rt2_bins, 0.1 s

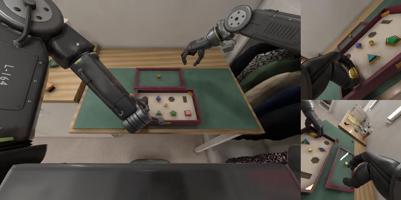R 538 -180 201, 0 0 -100, 34 94 0, 29, tips 13 18 104, 20 60 105, 5 61 105, -9 34 56, -18 33 50. L 357 26 66, 3 0 -100, -100 2 -3, 31, tips 12 -17 104, 20 -60 105, 5 -62 105, -9 -36 47, -18 -35 43. Base. Head 0 57. Camera 124 -1 539, 54 0 -84, 0 -100 0

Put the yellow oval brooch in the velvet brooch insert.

0 128 128 128 128 128 128 162 128 128 128 128 128 128 128 128 128 128 128 128 128 128 128 128 128 128 128 128 128 205 128 128 128 128 128 128 128 128 128 128 128 128 128 128 128 128 128 128 128 128
